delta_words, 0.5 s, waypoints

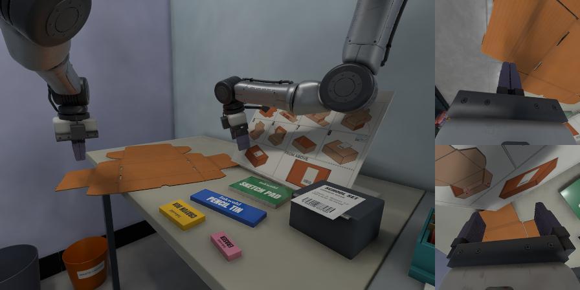R 79 158 744, 24 96 18, 14 15 -98, 94. L -382 172 597, -6 99 8, 79 0 61, 0. Base. Camera 260, 0 23 97, 100 -1 0

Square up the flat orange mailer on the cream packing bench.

R right 56 down 15 near 82 tipnear 10 ccw 13 tipleft 5 close 40 L right 0 open 5
